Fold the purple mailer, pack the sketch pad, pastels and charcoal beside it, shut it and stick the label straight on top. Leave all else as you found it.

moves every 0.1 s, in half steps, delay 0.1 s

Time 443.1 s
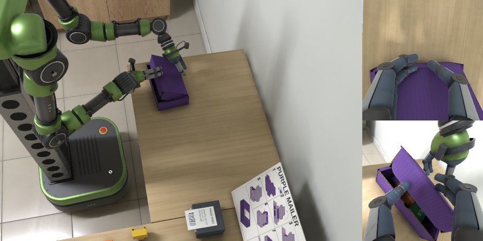C561 R480882524572537558565434462051t500465645i512533647m488533647e388844427 L512892534543589484519474405020t500519645i512482647m488483646e399843550

R498506498502500494500
hold
R500500500t500501500
hold
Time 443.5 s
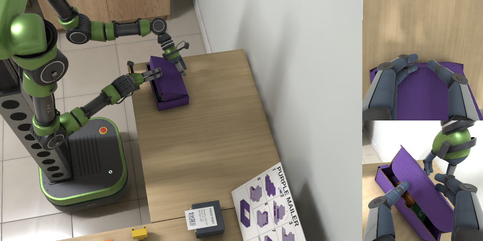C561 R480883524573534559562432462051t500465645i512533647m488534647e387843426 L512892533543589484519474405020t500519645i512482647m488483646e399843550

Lm500497502
R498506500502500496500t500502500
R492516500504500488500
R486526497505500484500m500498500
R482530495 Lm500496501
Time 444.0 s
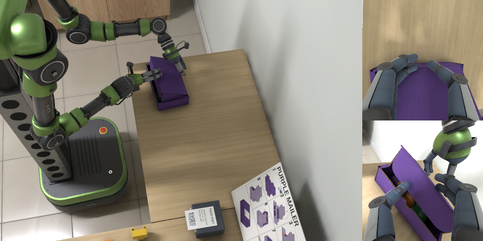C561 R479885524574531560560430461051t500465645i512533647m488534647e387843425 L512892533543589484519474405020t500519645i512482647m488483647e399843550

R478528493498502504500
R476522493491504526500
R476522493487504536500t500502500m500496499
R480528495487504532500m500494499
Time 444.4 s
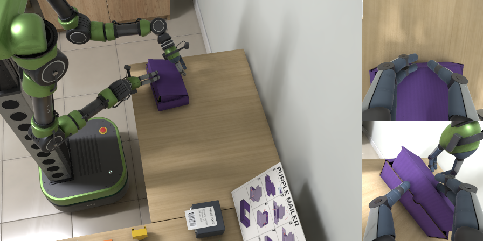C561 R476889523574534558562432461051t500466645i512533647m488537647e386842423 L512892533543589484519474405020t500519645i512482647m488482647e399843550

R482536495491502522500t500499500m500493498
R486536495496502512500m500492498
R490534498m500492498
R494532498m500492499
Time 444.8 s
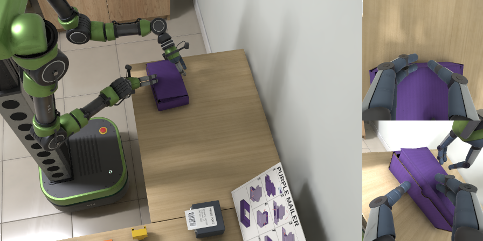C561 R474894522570546555570438464050t500466645i512533647m488535646e387843425 L512892533543589484519474405020t500519645i512482647m488482646e399843550

R496528498 Lm500496501
hold
hold
hold
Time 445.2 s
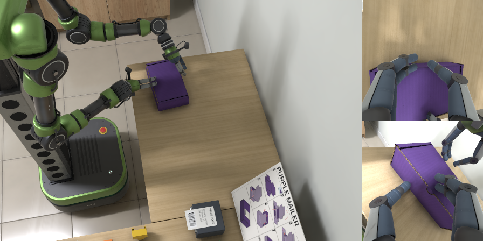C561 R474898522570546555570438464049t500466645i512533647m488533646e387843425 L512892533543589484519474405020t500519645i512482647m488482646e399843550

hold
R494476496 L498482508m500495502
R488452492 L499460516
R484430489 L499440526
R484426489m500502501 L497428534m500502499
